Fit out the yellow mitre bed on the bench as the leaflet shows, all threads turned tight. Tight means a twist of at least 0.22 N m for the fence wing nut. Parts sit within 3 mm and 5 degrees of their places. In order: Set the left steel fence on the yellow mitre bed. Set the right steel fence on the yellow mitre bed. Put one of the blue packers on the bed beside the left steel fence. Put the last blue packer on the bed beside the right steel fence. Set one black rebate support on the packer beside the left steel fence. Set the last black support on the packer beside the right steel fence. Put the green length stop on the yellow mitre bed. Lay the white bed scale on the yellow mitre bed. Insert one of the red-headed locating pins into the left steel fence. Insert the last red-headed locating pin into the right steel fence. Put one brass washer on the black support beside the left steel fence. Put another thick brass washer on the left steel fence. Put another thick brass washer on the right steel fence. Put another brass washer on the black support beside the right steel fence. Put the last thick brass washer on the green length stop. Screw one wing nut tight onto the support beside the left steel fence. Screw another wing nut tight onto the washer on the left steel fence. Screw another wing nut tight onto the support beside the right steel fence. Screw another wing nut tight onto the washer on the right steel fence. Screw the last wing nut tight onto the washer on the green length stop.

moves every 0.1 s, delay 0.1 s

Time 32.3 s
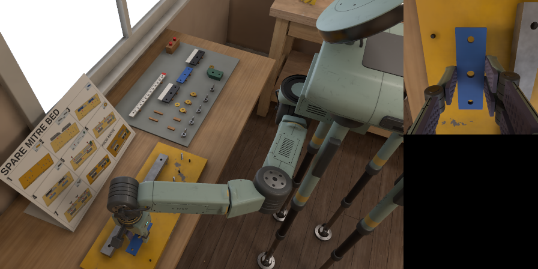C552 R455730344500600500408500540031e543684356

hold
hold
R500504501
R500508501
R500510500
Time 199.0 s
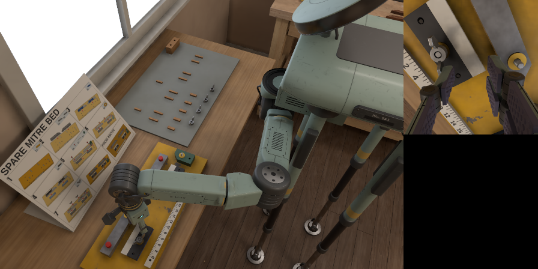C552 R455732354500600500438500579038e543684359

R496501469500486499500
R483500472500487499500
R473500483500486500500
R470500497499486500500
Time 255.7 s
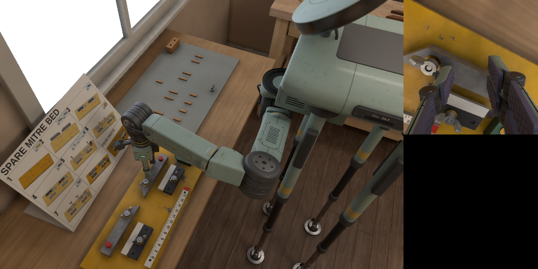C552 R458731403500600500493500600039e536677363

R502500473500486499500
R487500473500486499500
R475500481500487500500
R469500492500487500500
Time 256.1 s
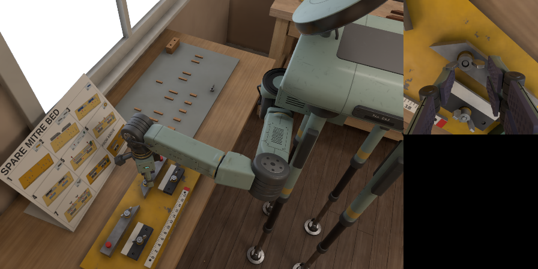C552 R457731393500600501472500596039e542677361

R470500505499486500500
R478500519499487500500
R491500526499487501500
R506500527500486501500
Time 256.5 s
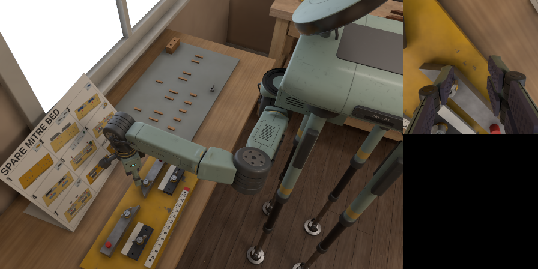C552 R446731396501600500453500588040e531676365

R518500519500486501500
R526499506500487500500
R525499492501487500500
R517500478501486500500
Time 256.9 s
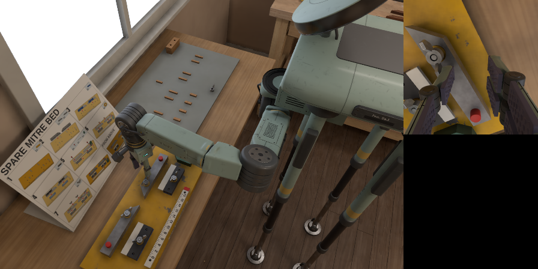C552 R454731402500600499436500577039e534673365

R505501471500486499500
R490500469500486499500
R478500476500486500500
R471500487500487500500
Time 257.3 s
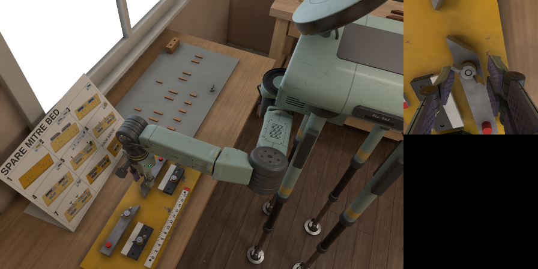C552 R453731390500600500421500561039e540672363

R472500503500487500500
R478500517499486500500
R491500525499486501500
R505500526500487501500e501496501
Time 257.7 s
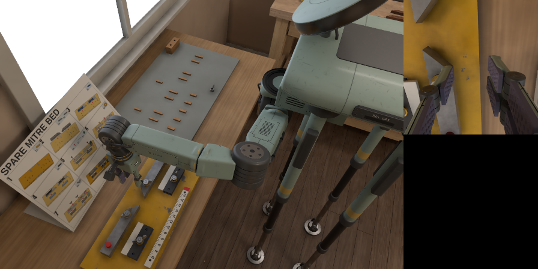C552 R443731393501600500410501543040e530672367

R517499519500487501500e510496497
R525500507500486500500
R526500492501486500500
R520500478501487500500e523508489
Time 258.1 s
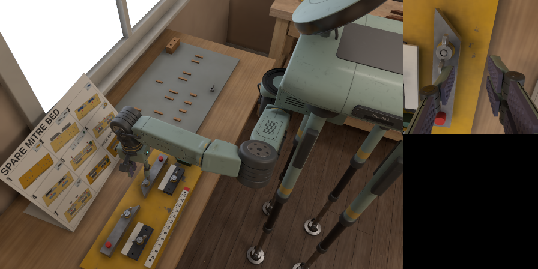C552 R451731399500600500403500524039e534670366

R509500470500487499500e514515490
R495501468500486499500e502510496
R493502481500489499500e498504499
R503506506
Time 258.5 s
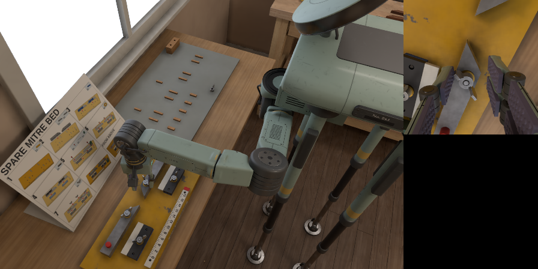C552 R453731387500600500400500503040e540673363

R509506517
R506503511
hold
R500500500500500500500
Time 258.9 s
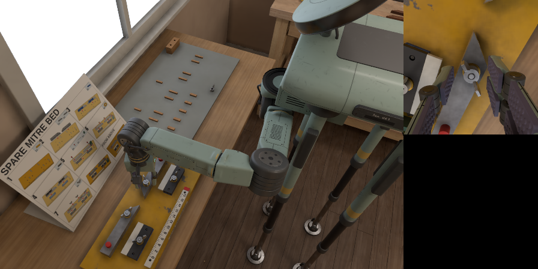C552 R455733391500600500400500502039e541673362

hold
R500500500500500500469
R500500500500501500500
R500500500500505500500
R500500500500510500500
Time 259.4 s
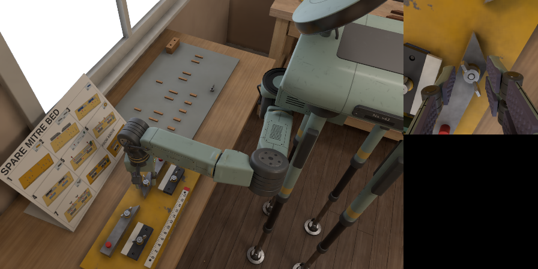C552 R455733391500600500400500502033e541673362

R500500500500518500500
R501500500500529500500
R500500500500540500500
R500500500500546500500
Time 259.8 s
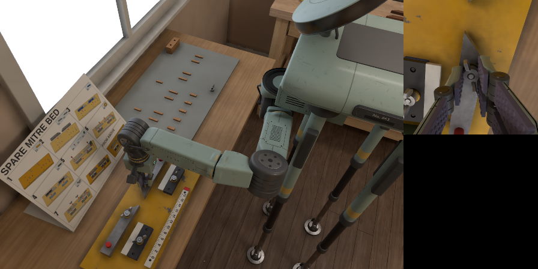C552 R455733391500600500405500530016e541675362

R500500500500550500500
R500500500500550500500
R500500500500545500500
R500500500500536500500
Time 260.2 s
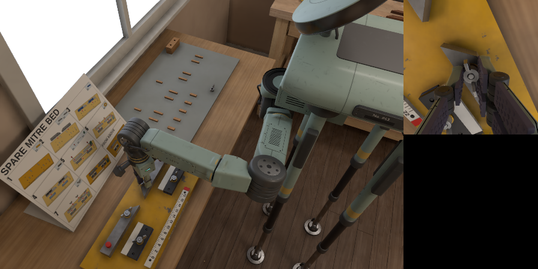C552 R455733391500600500448500585016e540679361

R500500500500526500500
R500500499500520500500
R500500499501513500500
R501500499501507500500
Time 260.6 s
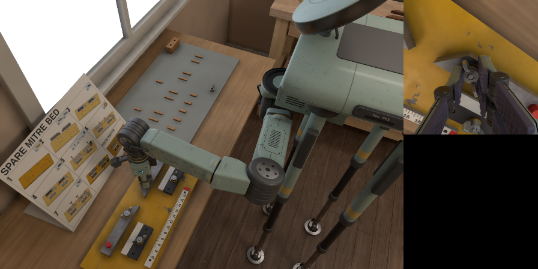C552 R455733391500600499487501599016e539681361

hold
hold
R501500499500501500516
hold
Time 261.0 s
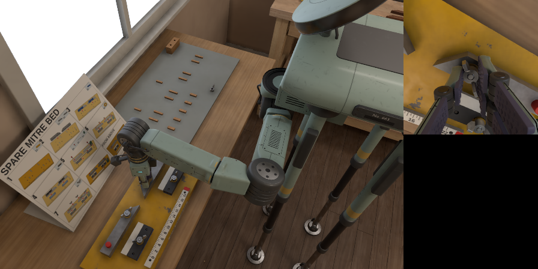C552 R455733391500600500492500600016e539682360

hold
hold
hold
hold
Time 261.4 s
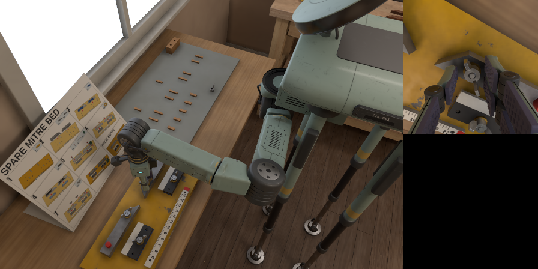C552 R455733391500600500492500600032e540682360

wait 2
R500490501
R501478503500501500500
R505472515500504500500e498491503
R510472530500508500500e497489504
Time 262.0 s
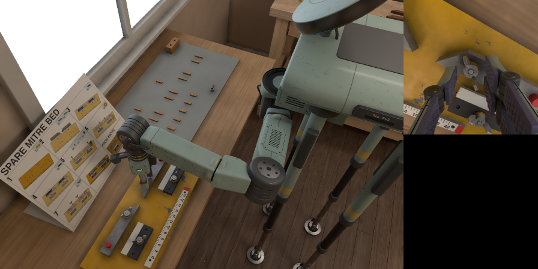C552 R455728391500600500493500600032e539680361

R515482543500513500500
R518492548500518499500
R519498551500523499500
R519500552501525500500
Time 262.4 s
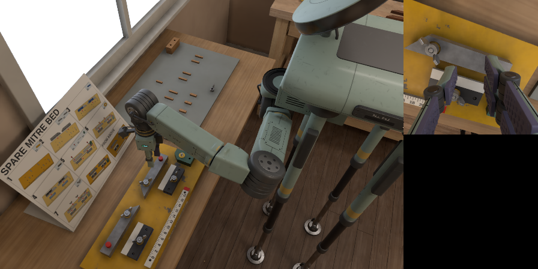C552 R461720408500600499512501599032e537676363

R519500552501526500500
R518500552501527499500
R519500553501529499500
R518501551500529500500
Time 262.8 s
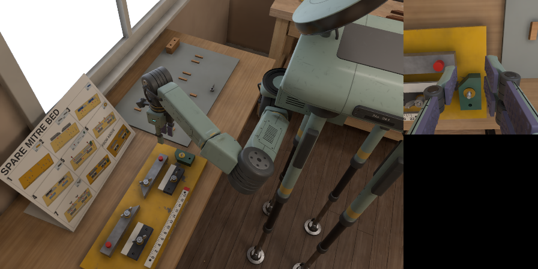C552 R470720431500600500550500587032e530676366

R518500551500529500500
R519500552501530499500
R520500552501530499500
R520500550501530500500
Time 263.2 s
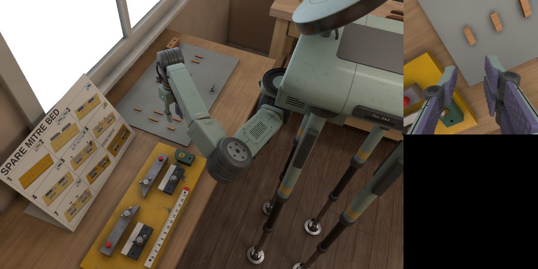C552 R478720454500600499583501556032e516675374

R521500550501530500500
R523500549500528499500
R526500550500528499500
R527500548501526500500
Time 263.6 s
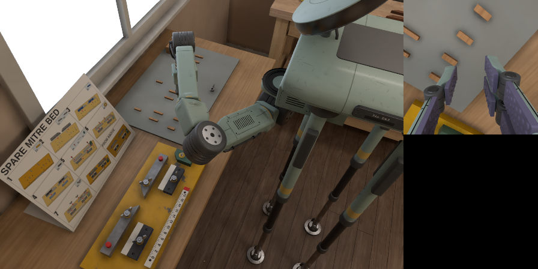C552 R488720476500600499599500514032e500674388

R530500546501525500500
R533501544501524500500
R534503541501522500500
R532506536501518499500
